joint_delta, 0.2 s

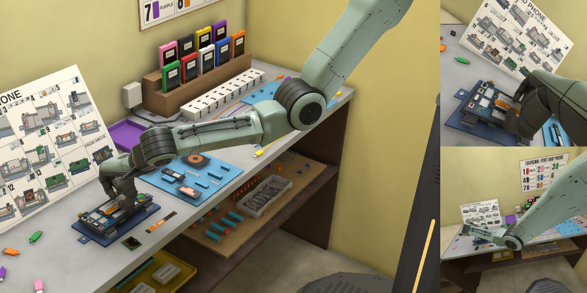R joints -58 32 59 -41 -75 74, 541 492 40, 10 -1 -99, 98 -18 10, 9, tips 24 35 133, 24 72 131, 8 53 89, -13 49 80. Torso joints 681. Camera -282 1248 874, 48 -70 -52, -82 -57 1

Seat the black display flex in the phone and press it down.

R500500503498497498497t499504497i500501499m500500500r500500499
